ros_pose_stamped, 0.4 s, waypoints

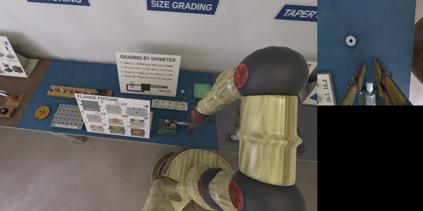R 341 75 38, 0 0 -100, -99 -16 0, 26. Camera 35 209 941, 40 11 -91, 27 -96 0
pose: {position: {x: 0.3407, y: 0.0753, z: 0.0376}, orientation: {x: 0.760, y: -0.649, z: -0.003, w: 0.000}}
gripper: {position: 0.0264}

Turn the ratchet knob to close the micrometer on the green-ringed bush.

pose: {position: {x: 0.3321, y: 0.0757, z: 0.0487}, orientation: {x: 0.760, y: -0.650, z: -0.003, w: 0.000}}
